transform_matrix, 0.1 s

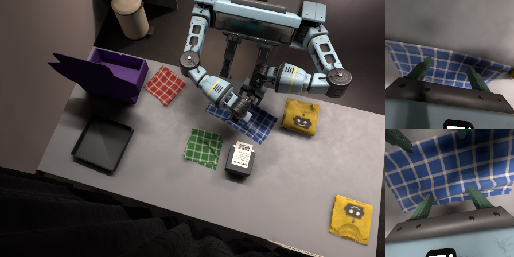R 535 45 849, -15 4 -99, 29 96 0, 84. L 427 73 851, 21 -7 -97, 29 96 0, 86. Base. Camera 1026 4 2142, -28 -12 -95, -28 96 -4
right matrix: -0.947 0.285 -0.150 0.535 0.282 0.958 0.042 0.045 0.156 -0.003 -0.988 0.849; gripper: 0.084
left matrix: -0.934 0.288 0.212 0.427 0.281 0.958 -0.067 0.073 -0.223 -0.003 -0.975 0.851; gripper: 0.086
base: 0.000 0.000 0.000

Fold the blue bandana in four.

right matrix: -0.946 0.286 -0.150 0.535 0.283 0.958 0.042 0.044 0.156 -0.002 -0.988 0.845
left matrix: -0.934 0.289 0.212 0.427 0.281 0.957 -0.067 0.073 -0.223 -0.003 -0.975 0.847
